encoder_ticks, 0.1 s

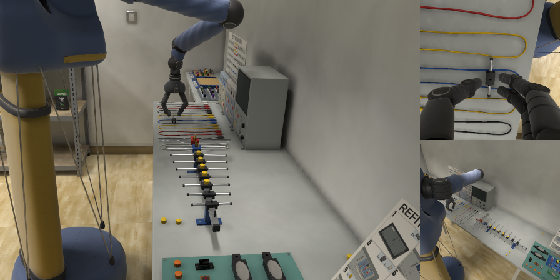R joints 80 24 -114 106 -65 -17 25, 609 -45 59, -1 0 -100, -83 56 0, 33, tips 0 -28 176, 15 27 178, -15 27 178. Torso joints 905. Base. Camera -588 -1599 676, 64 67 -37, 74 -67 6
2954,2316,747,3255,1305,1857,2336,33,0,-28,176,15,27,178,-15,27,178,905,0,0,2048

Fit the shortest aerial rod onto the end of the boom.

2952,2315,747,3252,1306,1856,2334,32,0,-28,176,15,27,178,-15,27,178,905,0,0,2048
